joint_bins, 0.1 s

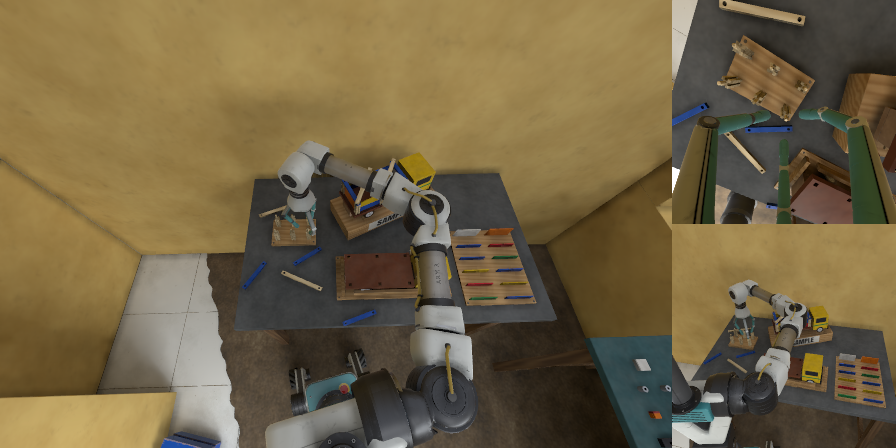R joints 96 24 -90 72 -88 91 -29, 622 -48 918, 0 0 -100, -23 -97 0, 50, tips 0 -30 200, 28 16 200, -27 16 200. Torso joints 302. Base. Camera 108 -23 1810, 48 -13 -87, -26 -97 0

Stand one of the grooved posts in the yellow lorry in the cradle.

128 128 128 128 128 128 128 49 128 128 128 128 128 128 128 128 128 128 128 128 128
